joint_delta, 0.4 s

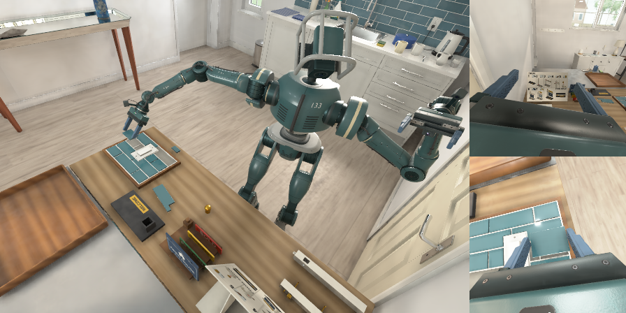R joints 103 94 -129 59 -49 31 -41, 391 -761 93, 64 -18 -75, -28 -96 -1, 72. L joints 20 66 59 129 -85 84 5, 323 380 548, 95 -32 -7, -33 -93 -18, 110. Torso joints 358. Base. Camera 1057 99 936, -66 -26 -70, -45 89 9

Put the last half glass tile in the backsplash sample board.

R435436409443787449312491 L500499500500500500500500 B500500500
